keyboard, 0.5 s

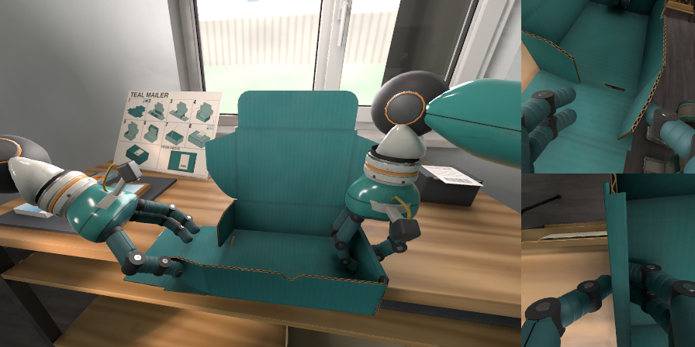R 167 256 237, 0 100 0, -99 0 16, 4, tips 0 -2 142, 12 18 146, -12 19 145. L -125 231 237, 79 61 3, 9 -7 -99, 61, tips 0 40 145, 12 -38 147, -12 -38 147. Base. Head 8 24. Camera 1064, 0 41 91, 100 0 0

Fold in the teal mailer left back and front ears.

R> x4 index 0 -1 -1 middle 0 1 1 L> d56 f5 w32 k16 e2 j10 x1
